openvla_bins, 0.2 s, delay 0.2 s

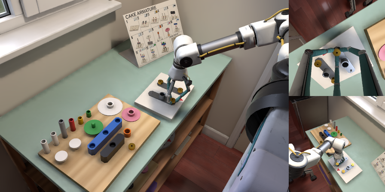R 135 19 1136, -7 73 69, -99 -10 1, 22, tips 0 -17 198, 15 9 199, -14 9 199. Base. Camera 830, 7 -73 -69

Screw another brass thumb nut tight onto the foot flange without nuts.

128 128 128 123 186 183 10 128 128 128 128 128 128 128 128 128 128 128 128
